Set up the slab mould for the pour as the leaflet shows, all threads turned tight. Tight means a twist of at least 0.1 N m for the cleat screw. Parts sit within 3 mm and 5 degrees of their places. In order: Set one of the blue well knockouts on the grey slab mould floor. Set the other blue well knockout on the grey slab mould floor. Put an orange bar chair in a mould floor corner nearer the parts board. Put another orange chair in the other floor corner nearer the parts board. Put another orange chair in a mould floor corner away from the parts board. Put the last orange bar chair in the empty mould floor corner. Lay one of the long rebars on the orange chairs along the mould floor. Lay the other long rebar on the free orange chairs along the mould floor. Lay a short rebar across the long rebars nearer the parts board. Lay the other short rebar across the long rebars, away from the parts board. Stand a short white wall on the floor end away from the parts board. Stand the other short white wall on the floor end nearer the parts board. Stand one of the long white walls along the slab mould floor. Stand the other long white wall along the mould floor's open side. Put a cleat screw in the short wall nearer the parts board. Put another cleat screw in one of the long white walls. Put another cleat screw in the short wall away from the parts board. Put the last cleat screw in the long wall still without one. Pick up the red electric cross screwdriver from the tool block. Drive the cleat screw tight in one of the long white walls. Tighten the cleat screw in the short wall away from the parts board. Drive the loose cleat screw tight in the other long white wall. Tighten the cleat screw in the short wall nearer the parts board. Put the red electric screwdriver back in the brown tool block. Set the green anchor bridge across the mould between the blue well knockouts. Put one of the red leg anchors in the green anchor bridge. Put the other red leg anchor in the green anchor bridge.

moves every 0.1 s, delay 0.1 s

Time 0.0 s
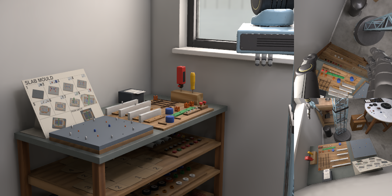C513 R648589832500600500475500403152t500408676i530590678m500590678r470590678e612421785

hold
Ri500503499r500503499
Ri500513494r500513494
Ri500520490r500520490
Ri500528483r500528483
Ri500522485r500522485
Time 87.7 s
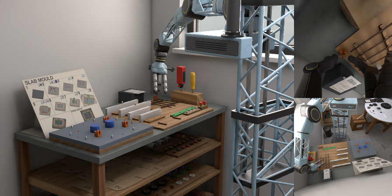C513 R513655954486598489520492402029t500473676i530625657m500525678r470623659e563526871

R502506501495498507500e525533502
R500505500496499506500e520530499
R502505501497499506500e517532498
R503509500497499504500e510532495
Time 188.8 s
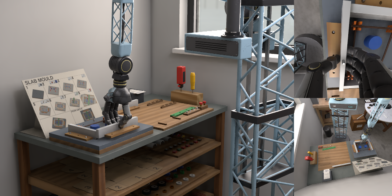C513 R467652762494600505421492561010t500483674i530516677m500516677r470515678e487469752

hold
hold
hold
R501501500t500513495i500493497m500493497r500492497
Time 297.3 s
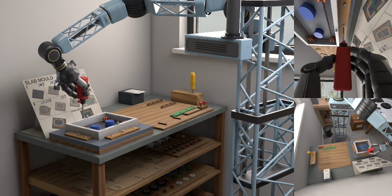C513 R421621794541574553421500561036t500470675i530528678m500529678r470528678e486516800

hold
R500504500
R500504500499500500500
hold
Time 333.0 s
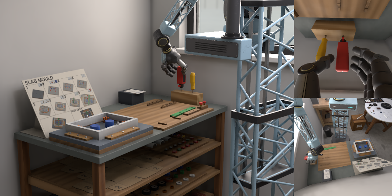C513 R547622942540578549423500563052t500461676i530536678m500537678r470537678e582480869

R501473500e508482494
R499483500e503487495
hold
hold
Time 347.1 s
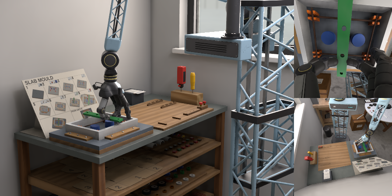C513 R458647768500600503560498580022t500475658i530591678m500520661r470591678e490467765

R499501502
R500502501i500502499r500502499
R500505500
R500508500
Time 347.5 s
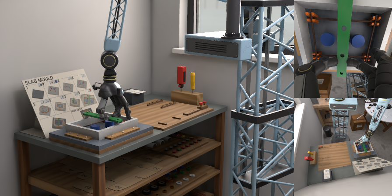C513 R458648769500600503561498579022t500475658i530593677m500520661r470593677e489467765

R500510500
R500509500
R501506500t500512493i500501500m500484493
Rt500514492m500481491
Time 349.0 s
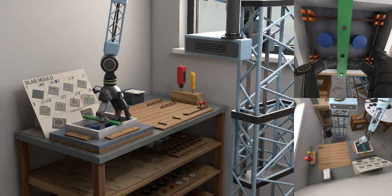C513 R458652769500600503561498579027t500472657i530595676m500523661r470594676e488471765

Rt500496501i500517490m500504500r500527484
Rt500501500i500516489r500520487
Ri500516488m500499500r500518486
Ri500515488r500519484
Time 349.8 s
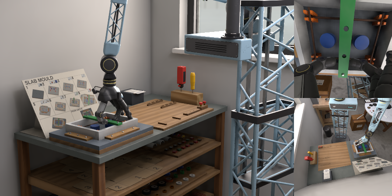C513 R457652768499600502561499579037t500469658i530625656m500529660r470612667e487471765

R505498505501500498500i500498502r500528471
Rr500528471
Ri500499501m500500499r500530468
R506497506t500502500m500499499r500521479
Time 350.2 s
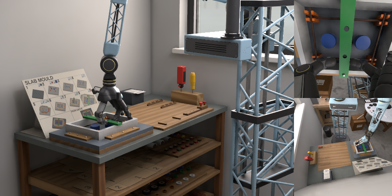C513 R456652768499600501562500579037t500469658i530626656m500529661r470614666e488471766

R508487508502499498500t500501500r500513488
R510477511502497498500t500504498i500498502m500492497r500499500
R519481520501493499500t500510496i500495504m500483493r500491509e512480517
R532493533500490499500t500501500i500500499m500500501r500500499
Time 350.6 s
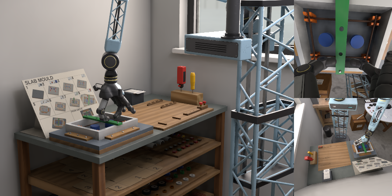C513 R460646771500600503560498580030t500471657i530624658m500524658r470623659e491465769

R540500542500488500500i500502498m500502502r500504497
R540500544500487500500t500498502m500507504
R540499542500487500500
R541500542500488499500
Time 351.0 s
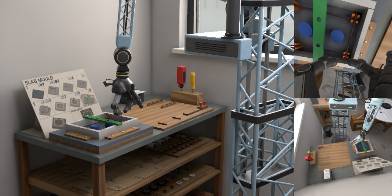C513 R473646785499600503547498588027t500472658i530625657m500523659r470624657e494463779

R541501543500488499500
R540500542500487499500
R540500542500487500500
R540500542500488500500
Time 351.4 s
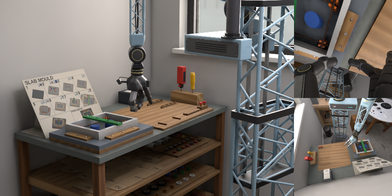C513 R492646804500600502527498596028t500473658i530625657m500525660r470625657e502461798

R540500543500488500500
R541500543500487499500
R540500543500487499500e524500538
R541500542500488500500e525500537
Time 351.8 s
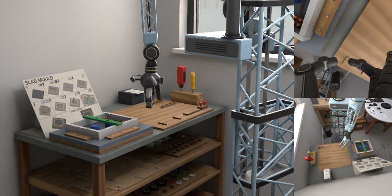C513 R506646819500600502512498599028t500473658i530625657m500525660r470625657e508461810

R541500542500488500500e528500537
R540500542500488500500e531501538
R540500543500487499500e535501538
R540499542500488499500e539500538
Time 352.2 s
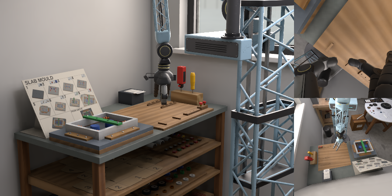C513 R523646836499600501494499600028t500473658i530625657m500525660r470625657e520462826

R538500539500489500500e542500537
R534499536500490500500e543500534
R529500532500491500500e542499530
R525499527500492500500e543500527
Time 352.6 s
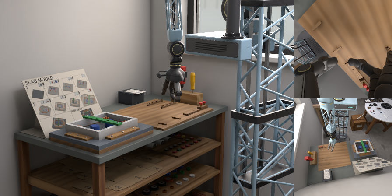C513 R538646852500600500477499597028t500473658i530625657m500525660r470625657e537462841

R522500523500493500500e547500526
R521499523501494500500e550501525
R522499524500494500500e553502524
R523499525500493500500e554503522
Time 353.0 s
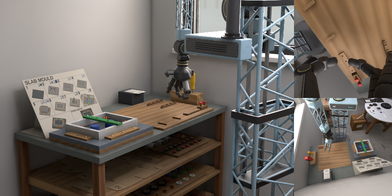C513 R548646862500600501467499594028t500473658i530625657m500525660r470625657e557462853

R525499527500492500500e554504520
R529500530500491500500e555506517
R532500533500490500500e554507514
R535500537500489500500e555508512
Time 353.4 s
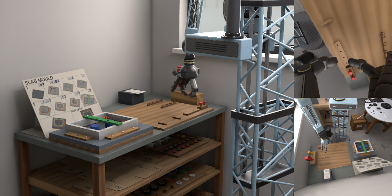C513 R558646873500600500456500590028t500473658i530625657m500525660r470625657e579463860

R538501539500488500500e551509510
R536504537500489500500e547512509
R527510528500493500500e535515508
R517513518e520516507
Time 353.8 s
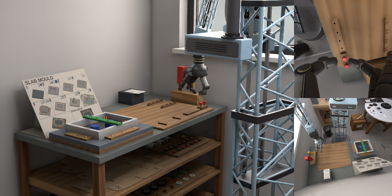C513 R574647890500600499441501581028t500473658i530625657m500525660r470625657e604469866

R508510507501499500500e506510504
R502503503e499502501
Re497499500
hold
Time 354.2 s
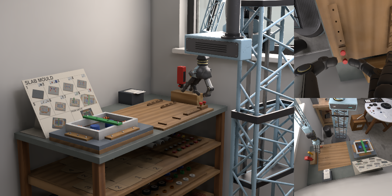C513 R577650893500600500440500580028t500473658i530625657m500525660r470625657e606472867

R500503500
R499513499
R498522498
R498526499
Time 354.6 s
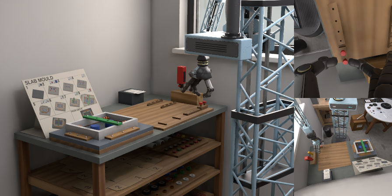C513 R577652893500600500440500580028t500473658i530625657m500525660r470625657e605474867

R499521500
R500511499
hold
R500500500
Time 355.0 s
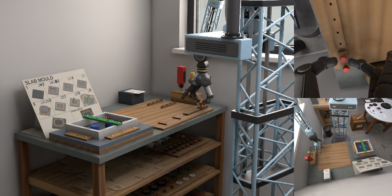C513 R577661892500600500440500580028t500473658i530625657m500525660r470625657e601480870

Rt500503500m500498500
Rt500506500m500495500
hold
Rm500495500
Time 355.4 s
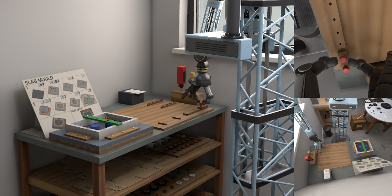C513 R577661892500600500440500580024t500475658i530625657m500523660r470625657e600480870

Rt500503500m500495500
Rm500495500
Rt500503500m500495500
Rt500504500m500501500
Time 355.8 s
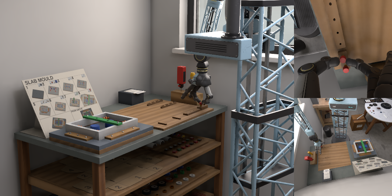C513 R577661892500600500440500580014t500479658i530625657m500517660r470625657e600480870

Rt500501500
Rt500500499i500498502m500496498r500498502
R500498500t500500499i500493506m500494498r500493506
R500489500i500493506r500493506
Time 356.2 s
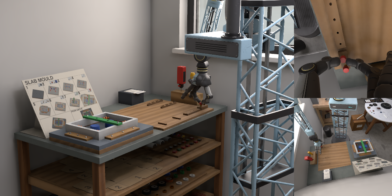C513 R577660892500600500440500580013t500481658i530625657m500517660r470624657e600480870

R500481500t500502499i500492506r500492506
R500478500i500492506r500492506
R499481500t500502499i500492506m500498499r500492506
Rt500500501i500499500m500502502r500499501
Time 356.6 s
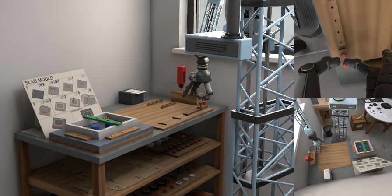C513 R577654892500600500440500580008t500481657i530615664m500512658r470615665e602475868

R500497500t500503501i500512491m500499502r500512490
Rt500505501m500497502
Rt500505500m500495500
Rt500505500m500495500
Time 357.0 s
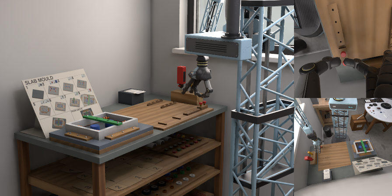C513 R577652892500600500440500580005t500484658i530623659m500512660r470621660e604473867

Rt500505500
R500499500t500499500i500502498m500503500
Rt500495500m500507500
R500497501t500491500m500510499
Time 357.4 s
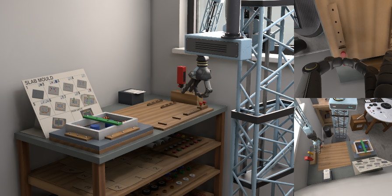C513 R577652892500600500440500580000t500487658i530623659m500510661r470625657e604473867

R500497501t500490500i500503497m500511500
R500497501t500489500m500511500
R500498500m500507500
hold
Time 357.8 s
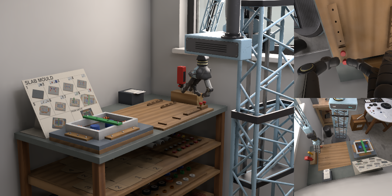C513 R577651893500600500440500580023t500476658i530622659m500522660r470625657e605472867

Rt500498500
hold
R499501500
R499509500
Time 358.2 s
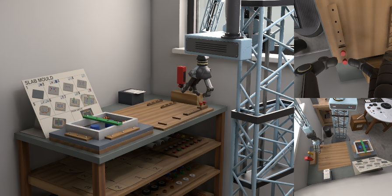C513 R577650893500600500440500580028t500473658i530622659m500524660r470625657e605472867

R499519499
R499524499
R500523500
R500515500500499500500
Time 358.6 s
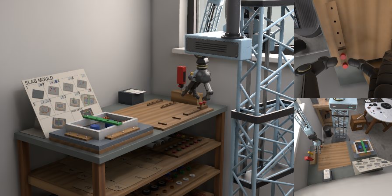C513 R576657893500600500440500580028t500473658i530622659m500524660r470625657e602477869

hold
hold
Rt500502500i500502498m500499500
Rt500506500m500495500
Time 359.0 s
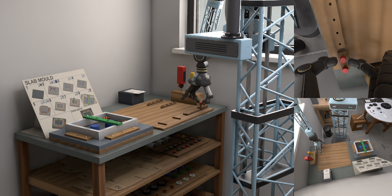C513 R577661893500600500439500580028t500473658i530622659m500524660r470625657e601481870

hold
Ri500503497m500495500
Rt500503500m500495500
Rt500503500m500495500
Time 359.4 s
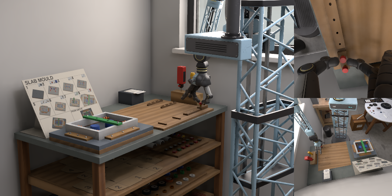C513 R576661893500600500439500580018t500478658i530621660m500520660r470625657e600480870

Rt500503500m500495500
Rt500500499m500498500
Rt500500498i500503497m500497498r500498502
Rt500501498i500499501m500496497r500495505
